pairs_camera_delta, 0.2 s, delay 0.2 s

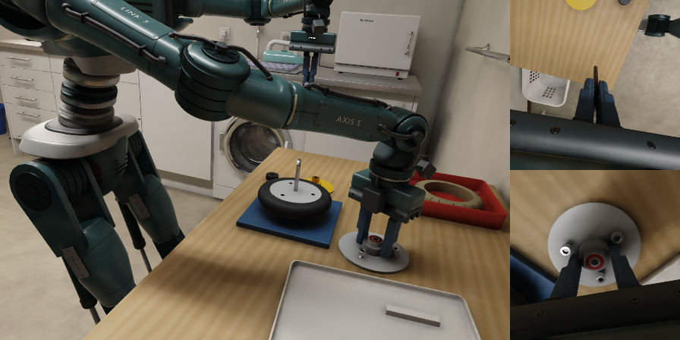R 211 129 635, -7 92 37, 63 33 -70, 39. L 139 -232 937, -7 92 37, -95 -17 24, 5. Base. Camera 371, 6 -92 -38

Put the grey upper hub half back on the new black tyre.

R: position x=+5 y=-59 z=-25 rotation rx=+0.0 ry=+0.1 rz=-0.1 grip=-10 | L: position x=+0 y=+0 z=+0 grip=-5
